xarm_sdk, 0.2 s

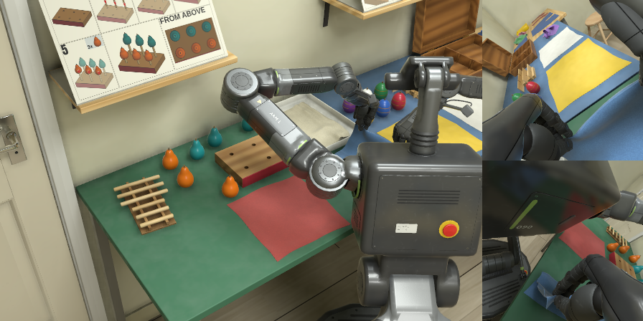R 285 -39 109, 0 -1 -100, -59 81 -1, 0, tips 15 43 123, 22 52 126, 6 51 125, -13 47 122, -27 49 109. L 435 68 107, 0 0 -100, -59 81 0, 0, tips 14 -37 124, 21 -50 125, 2 -48 125, -13 -47 122, -28 -49 110. Base. Camera -971 414 1083, 78 2 -62, 2 -100 0
right.set_servo_cartesian([285.5, -39.0, 108.5, -179.6, 0.0, -143.9])
right.set_gripper_position(0)
right.move_thumb(15.1, 42.6, 122.7)
right.move_index(21.9, 51.8, 125.9)
right.move_middle(5.6, 51.1, 125.0)
right.move_ring(-12.8, 46.8, 122.1)
right.move_little(-27.0, 48.6, 109.3)
left.set_servo_cartesian([435.4, 67.5, 107.1, 179.8, -0.1, -143.8])
left.set_gripper_position(0)
left.move_thumb(14.2, -36.7, 124.4)
left.move_index(21.1, -49.6, 125.4)
left.move_middle(2.0, -48.4, 124.9)
left.move_ring(-12.7, -46.9, 121.7)
left.move_little(-27.8, -49.3, 109.6)
base.move(0.0, 0.0, 0.0)

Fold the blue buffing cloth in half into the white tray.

right.set_servo_cartesian([286.0, -35.1, 128.7, -179.7, 0.0, -143.9])
right.move_thumb(20.3, 75.1, 104.2)
right.move_index(19.3, 29.6, 114.7)
right.move_middle(5.2, 40.7, 119.5)
right.move_ring(-12.7, 46.6, 122.0)
right.move_little(-27.1, 48.5, 109.3)
left.set_servo_cartesian([434.6, 71.1, 128.1, 179.8, -0.1, -143.8])
left.move_thumb(20.5, -75.7, 104.1)
left.move_index(18.2, -26.7, 114.1)
left.move_middle(4.9, -38.1, 119.5)
left.move_ring(-12.6, -46.4, 121.7)
left.move_little(-27.7, -49.3, 109.6)
